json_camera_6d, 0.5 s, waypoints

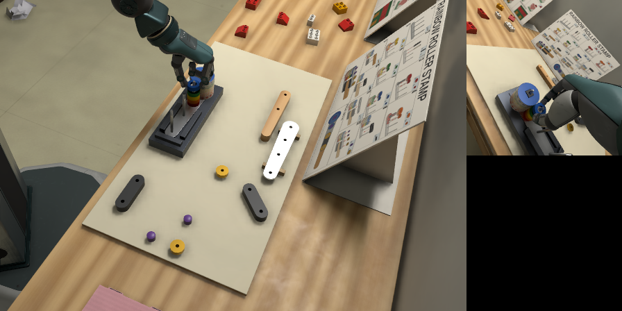R -86 -158 978, -10 62 78, 99 8 6, 12, tips 15 28 124, 15 66 125, 7 45 63. Base. Camera 763, 10 -62 -78
{"arm": {"position": [-0.086, -0.158, 0.978], "rotation": [0.019, -0.778, 0.628, 0.995, 0.077, 0.065], "gripper": 0.012, "thumb": [0.015, 0.028, 0.124], "index": [0.015, 0.066, 0.125], "middle": [0.007, 0.045, 0.063]}, "base": [0.000, 0.000, 0.000]}

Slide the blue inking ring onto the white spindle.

{"arm": {"position": [-0.087, -0.154, 0.982], "rotation": [0.019, -0.778, 0.628, 0.995, 0.077, 0.066], "gripper": 0.000, "thumb": [0.015, 0.036, 0.122], "index": [0.016, 0.058, 0.123], "middle": [0.007, 0.045, 0.063]}, "base": [0.000, 0.000, 0.000]}
